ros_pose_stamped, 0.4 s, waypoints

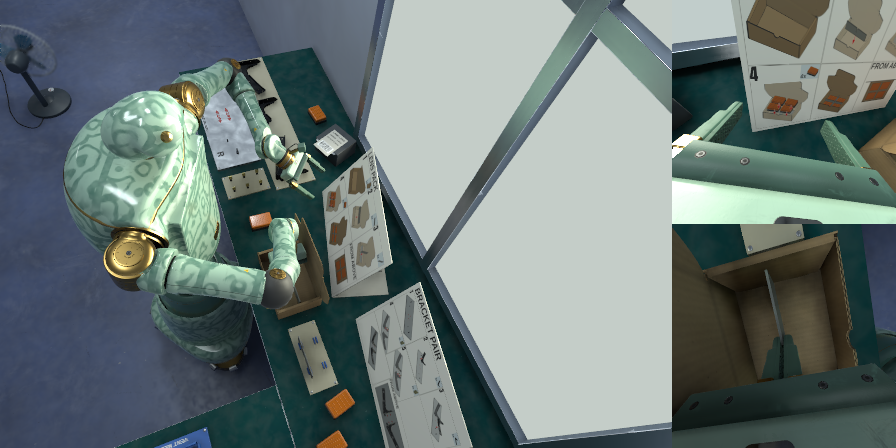R 383 -80 851, 13 -31 -94, -91 -41 0, 2. L 438 251 925, 79 -21 -58, -26 -97 0, 110. Base. Camera 433 -619 2177, 6 49 -87, 99 4 9
right_pose: {position: {x: 0.3830, y: -0.0796, z: 0.8510}, orientation: {x: 0.826, y: -0.537, z: 0.142, w: 0.093}}
right_gripper: {position: 0.0023}
left_pose: {position: {x: 0.4378, y: 0.2513, z: 0.9248}, orientation: {x: 0.880, y: -0.115, z: 0.457, w: 0.059}}
left_gripper: {position: 0.1100}
base: {forward: 0.0000, left: 0.0000, turn_left: 0.000}

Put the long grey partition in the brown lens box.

right_pose: {position: {x: 0.3830, y: -0.0796, z: 0.8390}, orientation: {x: 0.827, y: -0.537, z: 0.143, w: 0.089}}
right_gripper: {position: 0.0243}
left_pose: {position: {x: 0.4377, y: 0.2511, z: 0.9251}, orientation: {x: 0.880, y: -0.115, z: 0.457, w: 0.059}}
base: {forward: -0.0001, left: 0.0002, turn_left: 0.000}
